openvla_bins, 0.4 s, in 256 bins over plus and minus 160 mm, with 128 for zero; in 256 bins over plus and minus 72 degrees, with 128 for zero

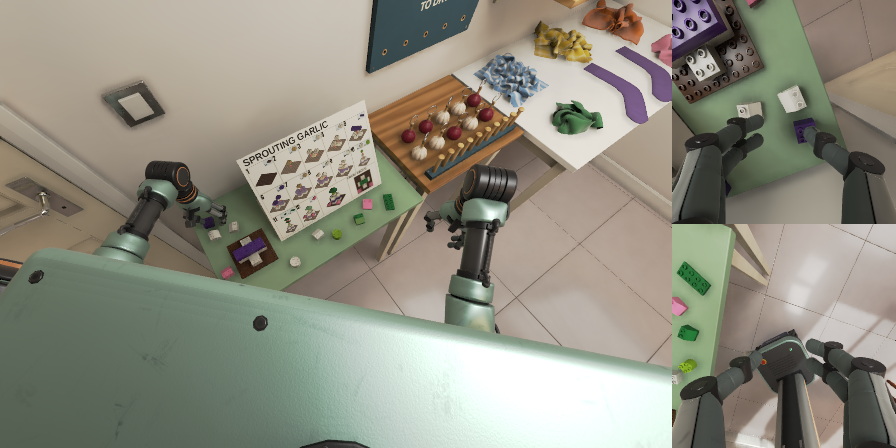R 285 28 704, 0 43 90, 82 52 -24, 47, tips 0 -33 145, 12 32 146, -12 31 146. L -399 -12 841, 1 44 90, -100 8 -3, 44, tips 0 31 146, 12 -30 147, -12 -30 147. Base. Camera 1561, 0 -43 -90

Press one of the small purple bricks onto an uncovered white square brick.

128 128 128 128 128 128 97 128 128 128 128 128 128 128 128 128 100 117 145 128 117 106 89 128 128 128 128 128 128 128 128 128 128 128 128
